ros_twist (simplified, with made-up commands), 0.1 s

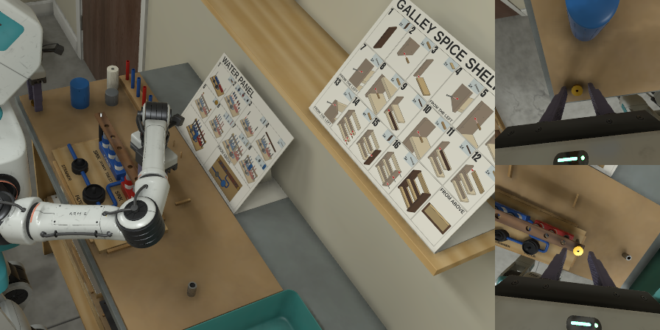R 433 -162 188, 0 -1 -100, 27 -96 1, 53. L 302 460 30, 0 0 -100, 1 -100 0, 53. Base. Camera -77 -1211 1452, 44 57 -69, 87 -48 15

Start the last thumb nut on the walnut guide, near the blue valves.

right_twist: {linear: {x: 0.000, y: 0.000, z: 0.000}, angular: {x: 0.00, y: 0.00, z: 0.00}}
right_gripper: {position: 0.053}
left_twist: {linear: {x: 0.000, y: 0.000, z: 0.000}, angular: {x: 0.00, y: 0.00, z: 0.00}}
left_gripper: {position: 0.013}
cmd_vel: {linear: {x: 0.000, y: 0.000}, angular: {z: 0.00}}
